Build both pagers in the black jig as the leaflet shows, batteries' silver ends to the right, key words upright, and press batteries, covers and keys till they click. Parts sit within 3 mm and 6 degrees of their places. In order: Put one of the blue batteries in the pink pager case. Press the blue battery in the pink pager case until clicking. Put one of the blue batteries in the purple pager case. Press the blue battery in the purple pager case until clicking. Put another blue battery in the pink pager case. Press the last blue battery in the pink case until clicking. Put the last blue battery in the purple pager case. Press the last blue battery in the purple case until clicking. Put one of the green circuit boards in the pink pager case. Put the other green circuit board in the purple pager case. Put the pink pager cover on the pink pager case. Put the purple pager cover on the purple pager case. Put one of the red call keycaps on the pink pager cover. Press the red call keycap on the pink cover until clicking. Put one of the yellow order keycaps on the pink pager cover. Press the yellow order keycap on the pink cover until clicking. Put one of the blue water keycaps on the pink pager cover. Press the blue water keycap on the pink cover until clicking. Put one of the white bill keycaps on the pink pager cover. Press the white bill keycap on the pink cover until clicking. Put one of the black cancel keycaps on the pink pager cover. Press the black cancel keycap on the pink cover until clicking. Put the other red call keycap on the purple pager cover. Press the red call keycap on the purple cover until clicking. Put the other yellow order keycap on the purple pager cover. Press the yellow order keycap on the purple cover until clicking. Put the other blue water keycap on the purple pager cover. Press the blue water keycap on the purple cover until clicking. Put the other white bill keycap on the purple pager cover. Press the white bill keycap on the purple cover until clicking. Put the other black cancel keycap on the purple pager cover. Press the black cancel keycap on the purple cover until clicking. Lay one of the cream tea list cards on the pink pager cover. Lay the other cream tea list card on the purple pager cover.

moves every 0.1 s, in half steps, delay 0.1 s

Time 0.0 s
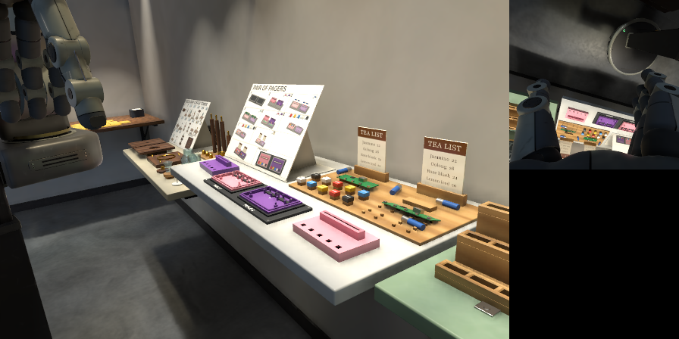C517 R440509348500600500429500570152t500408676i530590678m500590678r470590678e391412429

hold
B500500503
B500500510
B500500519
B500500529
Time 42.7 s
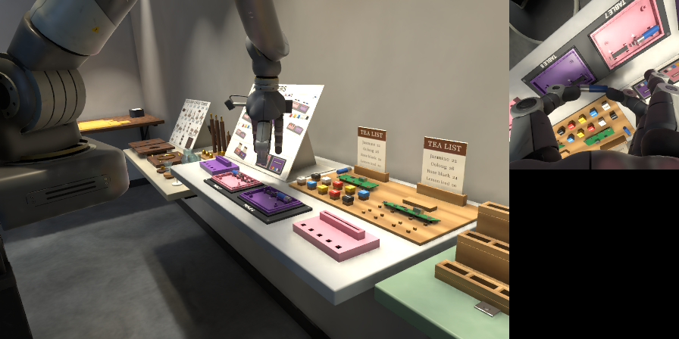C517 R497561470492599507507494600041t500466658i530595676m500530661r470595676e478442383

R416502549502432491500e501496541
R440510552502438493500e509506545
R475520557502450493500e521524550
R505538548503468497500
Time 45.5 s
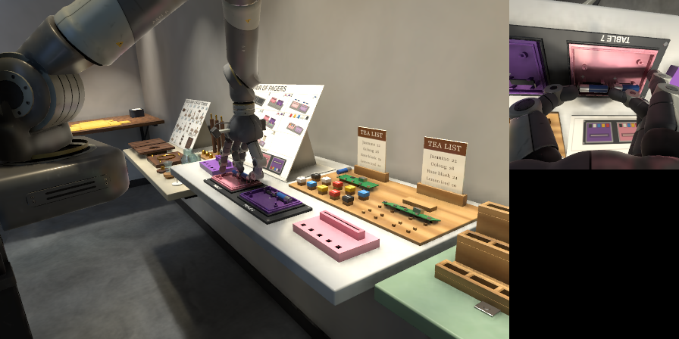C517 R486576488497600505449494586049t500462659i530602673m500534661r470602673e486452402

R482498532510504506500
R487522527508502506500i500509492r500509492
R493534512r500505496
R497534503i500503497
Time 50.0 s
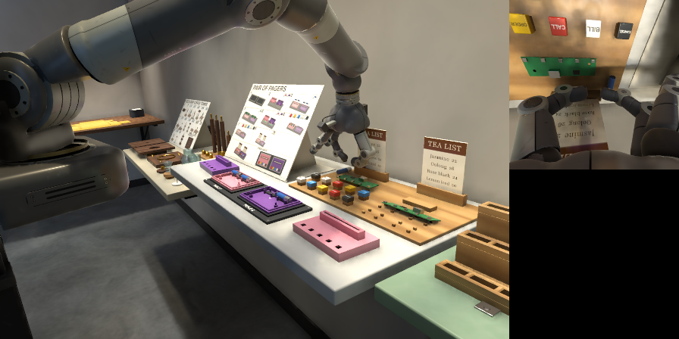C517 R558572486509598519450488586020t500477657i530621660m500520660r470625657e497473398

R496510545e503520532
R497506532e502516522
R497502518
R498500507
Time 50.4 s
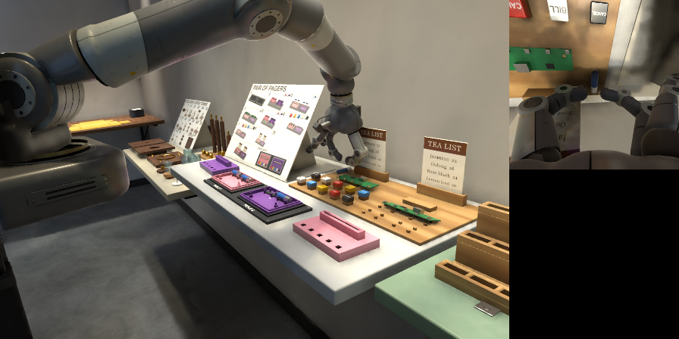C517 R557574496509598519450488586020t500477657i530621660m500520660r470625657e498477406

hold
hold
R501518502
R501532502
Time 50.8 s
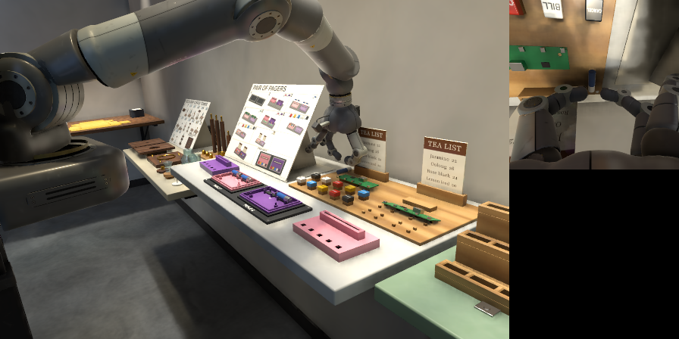C517 R557574497509598519450488586020t500477657i530621660m500520660r470625657e498477406

R501534502i500505496
R502524499
R500512500i500503497
R500504500
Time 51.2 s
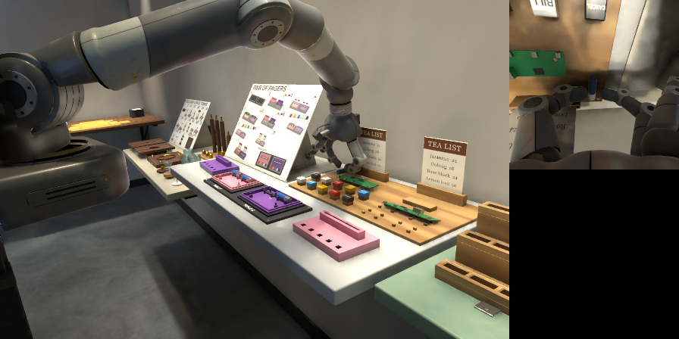C517 R557581498509598519450488586020t500477657i530624657m500520660r470625657e499481407

hold
hold
Rt500505500m500495500
R500500500
hold
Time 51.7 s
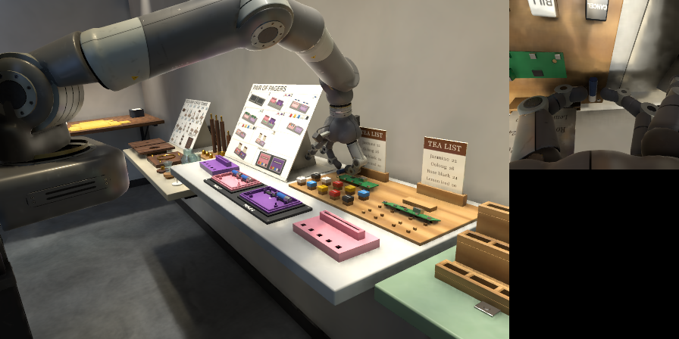C517 R557581498509598519450488586019t500477657i530625657m500520660r470625657e499481407

Rt500504500m500495500
Rm500495500
Rt500503500
Rt500503500m500495500
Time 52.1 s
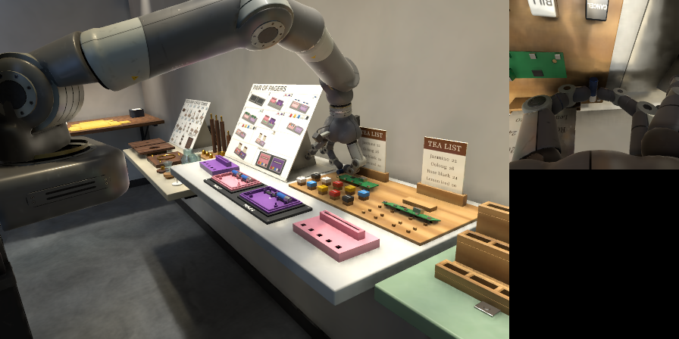C517 R557581498509598519450488586008t500482658i530625657m500514660r470625657e499481407

Rt500500499i500499501m500498499
Rt500502498i500496504m500495497r500496503
Rt500504497i500493506m500492495r500493506
R499490498i500493506r500493506
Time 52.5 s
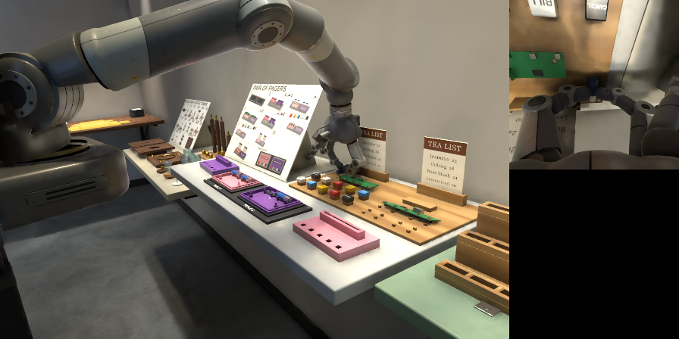C517 R557581498509598519450488586007t500483658i530623658m500512660r470623659e499481407

R499468496t500506497i500492506m500491495r500492506
R500460485i500492506r500492506
R499468467i500492506r500492506
R499484452i500492505r500492505e498480455
